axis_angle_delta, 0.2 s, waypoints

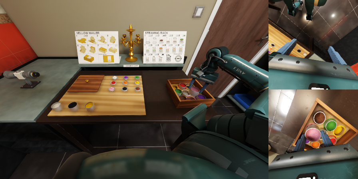R 269 -569 125, 0 1 -100, 95 32 1, 51. L 263 235 419, 0 0 -100, 0 100 0, 110. Base. Head -30 42. Camera 102 -42 486, 64 -37 -67, -50 -87 0

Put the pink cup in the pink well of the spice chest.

right position: -0.7 -1.6 -3.1; rotation: -0.83 0.55 0.08 0.5; gripper: 4.1
left position: 0.0 0.0 0.0
base: 0.0 0.0 0.0
head: 0.1 0.0
